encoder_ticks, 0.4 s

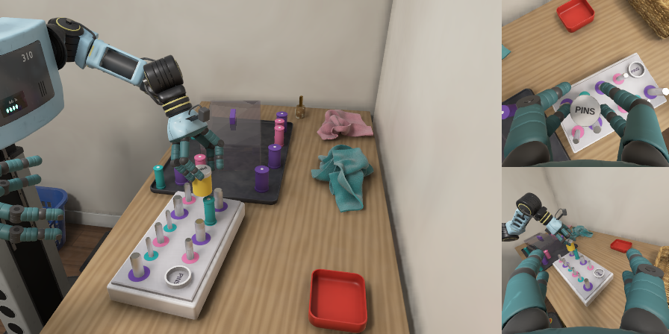R joints -10 41 44 121 -70 78 -122, 426 -321 323, 60 76 -26, 74 -65 -17, 112, tips 19 -66 131, 19 66 131, -19 66 131, -19 -66 131. L joints 62 15 -56 94 -136 90 -57, 560 -12 201, 45 -23 -86, -47 -88 0, 40, tips 19 28 131, 19 -28 131, -19 -29 131, -19 29 131. Torso joints 701. Base. Camera 864 -713 682, -23 82 -53, 96 27 -1
1930,2513,2546,3429,1246,2940,662,112,19,-66,131,19,66,131,-19,66,131,-19,-66,131,2749,2215,1413,3119,499,3074,1395,40,19,28,131,19,-28,131,-19,-29,131,-19,29,131,701,0,0,2048

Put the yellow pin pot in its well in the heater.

1930,2512,2546,3429,1247,2940,661,112,19,-66,131,19,66,131,-19,66,131,-19,-66,131,2831,1965,1366,2790,538,2938,1204,40,19,28,131,19,-28,131,-19,-23,130,-19,23,130,702,0,0,2048
